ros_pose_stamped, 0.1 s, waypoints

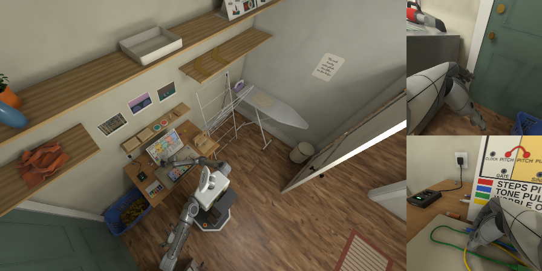R 723 128 770, -4 54 -84, 100 8 0, 6, tips 17 34 122, 19 67 124, 7 47 80, -11 44 71. L 118 581 800, 59 47 -66, 59 -81 -4, 104, tips 9 10 133, 25 -112 135, 6 -113 135, -11 -113 131. Base. Camera -158 308 2603, 38 -39 -84, -72 -70 0
right_pose: {position: {x: 0.7234, y: 0.1284, z: 0.7702}, orientation: {x: -0.652, y: -0.703, z: -0.191, w: 0.209}}
right_gripper: {position: 0.0063}
right_thumb: {thumb_x: 0.0170, thumb_y: 0.0343, thumb_z: 0.1223}
right_index: {index_x: 0.0185, index_y: 0.0666, index_z: 0.1239}
right_middle: {middle_x: 0.0067, middle_y: 0.0470, middle_z: 0.0804}
right_ring: {ring_x: -0.0107, ring_y: 0.0439, ring_z: 0.0711}
left_pose: {position: {x: 0.1178, y: 0.5815, z: 0.7998}, orientation: {x: -0.869, y: -0.274, z: -0.386, w: 0.147}}
left_gripper: {position: 0.1037}
left_thumb: {thumb_x: 0.0088, thumb_y: 0.0099, thumb_z: 0.1331}
left_index: {index_x: 0.0248, index_y: -0.1125, index_z: 0.1348}
left_middle: {middle_x: 0.0065, middle_y: -0.1126, middle_z: 0.1353}
left_ring: {ring_x: -0.0114, ring_y: -0.1132, ring_z: 0.1313}
base: {forward: 0.0000, left: 0.0000, turn_left: 0.000}

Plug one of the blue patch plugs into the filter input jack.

right_pose: {position: {x: 0.7232, y: 0.1285, z: 0.7667}, orientation: {x: -0.647, y: -0.706, z: -0.194, w: 0.210}}
right_gripper: {position: 0.0006}
right_thumb: {thumb_x: 0.0182, thumb_y: 0.0404, thumb_z: 0.1223}
right_index: {index_x: 0.0188, index_y: 0.0589, index_z: 0.1241}
right_middle: {middle_x: 0.0063, middle_y: 0.0472, middle_z: 0.0805}
right_ring: {ring_x: -0.0107, ring_y: 0.0439, ring_z: 0.0712}
left_pose: {position: {x: 0.1182, y: 0.5818, z: 0.8005}, orientation: {x: -0.868, y: -0.274, z: -0.386, w: 0.147}}
base: {forward: 0.0000, left: 0.0006, turn_left: 0.000}
